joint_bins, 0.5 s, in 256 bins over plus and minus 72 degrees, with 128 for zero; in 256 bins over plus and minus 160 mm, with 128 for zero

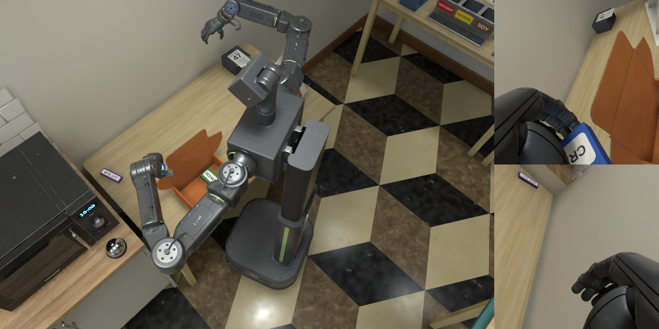R joints 62 83 -55 91 103 -62 -46, 509 -460 1155, 14 -14 -98, 71 71 0, 56, tips 13 5 105, 18 74 106, 3 74 105, -10 74 102, -23 76 91. L joints 89 85 -84 134 101 -57 -12, 377 218 1157, 0 0 -100, -50 87 0, 46, tips 13 -9 104, 17 -68 105, 4 -68 105, -10 -67 102, -23 -74 92. Torso joints 852. Base. Camera -234 694 2437, 22 -43 -87, -90 -43 -2

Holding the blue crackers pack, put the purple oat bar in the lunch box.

128 128 128 128 128 128 128 180 128 128 128 128 128 128 128 128 128 128 128 128 128 128 128 128 128 128 128 128 128 128 99 127 128 127 128 127 128 127 128 128 129 128 128 128 128 128 128 157 159 159
